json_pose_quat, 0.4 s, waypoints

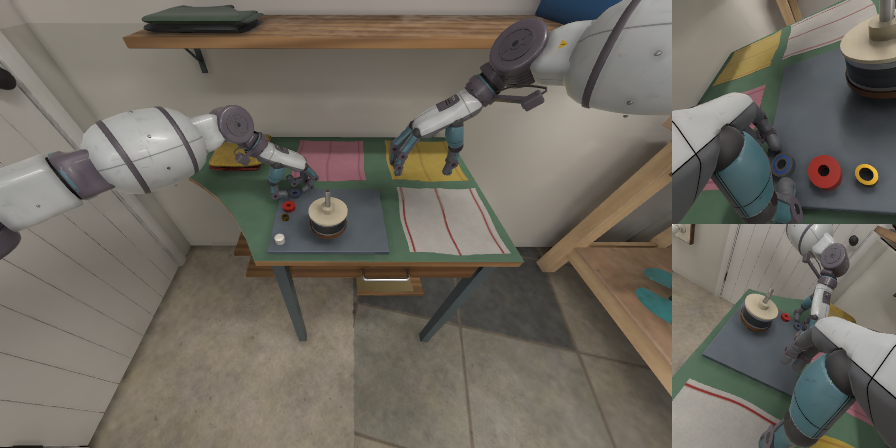R 745 -208 896, -1 0 -100, 9 100 0, 96, tips 21 -1 153, 34 116 155, 9 116 155. L 809 124 754, -7 -2 -100, -41 91 1, 25, tips 24 -26 133, 25 -90 135, 8 -54 93. Base. Head 0 48. Camera 254 0 1237, 67 0 -74, 0 -100 0
{"right": {"position": [0.745, -0.208, 0.896], "rotation": [0.004, -0.044, -0.999, 0.002], "gripper": 0.096, "thumb": [0.021, -0.001, 0.153], "index": [0.034, 0.116, 0.155], "middle": [0.009, 0.116, 0.155]}, "left": {"position": [0.809, 0.124, 0.754], "rotation": [0.035, 0.211, -0.977, 0.003], "gripper": 0.025, "thumb": [0.024, -0.026, 0.133], "index": [0.025, -0.090, 0.135], "middle": [0.008, -0.054, 0.093]}, "base": [0.000, 0.000, 0.000], "head": [0.001, 0.838]}

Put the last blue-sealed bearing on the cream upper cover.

{"right": {"middle": [0.009, 0.117, 0.155]}, "left": {"position": [0.809, 0.124, 0.753], "rotation": [0.034, 0.211, -0.977, 0.003], "gripper": 0.022, "thumb": [0.024, -0.029, 0.133], "index": [0.025, -0.087, 0.135]}, "head": [-0.001, 0.838]}
